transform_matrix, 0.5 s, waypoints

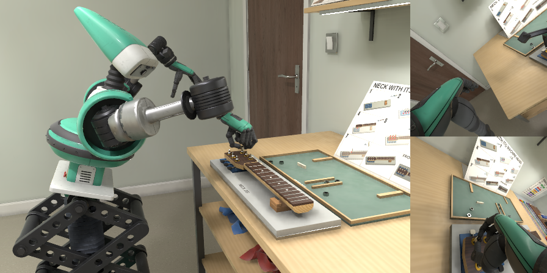R 516 -98 60, 0 0 -100, 82 -57 0, 3, tips 18 33 106, 19 58 108, 6 45 65, -10 42 57, -22 41 52. L 403 230 224, 0 0 -100, -100 0 0, 96, tips 15 12 123, 21 -106 124, 4 -106 125, -13 -107 122, -28 -104 102. Base. Camera 88 -1277 432, 24 94 -25, 97 -26 -5
right matrix: 0.575 0.818 0.003 0.516 0.818 -0.575 -0.004 -0.098 -0.002 0.005 -1.000 0.060; gripper: 0.003; thumb: 0.018 0.033 0.106; index: 0.019 0.058 0.108; middle: 0.006 0.045 0.065; ring: -0.010 0.042 0.057; little: -0.022 0.041 0.052
left matrix: 0.002 -1.000 0.000 0.403 -1.000 -0.002 0.003 0.230 -0.003 -0.001 -1.000 0.224; gripper: 0.096; thumb: 0.015 0.012 0.123; index: 0.021 -0.106 0.124; middle: 0.004 -0.106 0.125; ring: -0.013 -0.107 0.122; little: -0.028 -0.104 0.102
base: 0.000 0.000 0.000

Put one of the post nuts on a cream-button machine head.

right matrix: 0.575 0.818 0.003 0.515 0.818 -0.575 -0.004 -0.098 -0.001 0.005 -1.000 0.054; gripper: 0.001; thumb: 0.018 0.034 0.106; index: 0.019 0.057 0.108; middle: 0.006 0.044 0.065
left matrix: 0.002 -1.000 0.000 0.403 -1.000 -0.002 0.003 0.230 -0.003 0.000 -1.000 0.224
